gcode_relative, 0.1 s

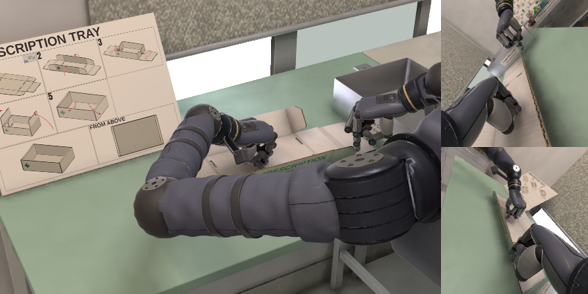R 462 -139 58, 19 19 -96, 65 71 26, 0, tips 21 44 80, 17 48 124, 6 43 75, -10 40 66, -22 39 59. L 571 25 15, 15 -28 -95, 4 96 -28, 0, tips 21 -44 80, 19 -36 119, 6 -44 74, -10 -40 66, -22 -39 60. Base. Camera -472 782 882, 72 -44 -54, -53 -84 -1

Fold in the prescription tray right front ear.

T1 G91 G1 X13.1 Y-1.9 Z-0.5
